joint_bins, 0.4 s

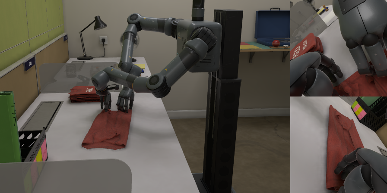R joints 88 56 -116 115 -142 19 -122, 411 -56 770, 0 0 -100, 56 83 0, 41, tips 17 18 124, 26 75 125, 6 75 125, -15 75 121. L joints 43 18 -49 81 71 -69 -48, 528 -69 772, 0 0 -100, 14 99 0, 40, tips 17 -19 124, 26 -75 125, 6 -75 125, -15 -75 121. Torso joints 632. Base. Camera 541 1663 1364, -13 -95 -29, -99 13 0

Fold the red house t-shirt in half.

118 133 136 130 118 127 130 107 128 128 128 128 127 128 128 128 128 128 128 128 129 128 125 128 124 128 131 106 128 128 127 128 128 128 128 128 128 128 128 128 128 128 128 128
